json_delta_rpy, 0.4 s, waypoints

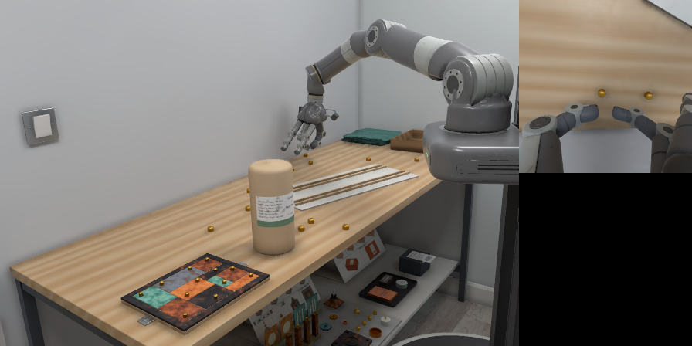R 529 -607 63, 13 3 -99, 45 89 8, 19, tips 0 -22 158, 30 124 157, 0 20 160, -30 124 157. Base. Camera 268 1203 510, 24 -93 -28, -97 -23 -5

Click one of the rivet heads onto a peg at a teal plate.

{"arm": {"position": {"x": -1.1, "y": -1.0, "z": -46.9}, "rotation": {"roll": -0.4, "pitch": 0.3, "yaw": 0.0}, "thumb": {"thumb_x": 0.0, "thumb_y": 0.2, "thumb_z": -0.3}, "index": {"index_x": 0.0, "index_y": 0.5, "index_z": 0.0}, "middle": {"middle_x": 0.0, "middle_y": 0.1, "middle_z": -0.1}, "ring": {"ring_x": 0.0, "ring_y": 0.3, "ring_z": -0.3}}}
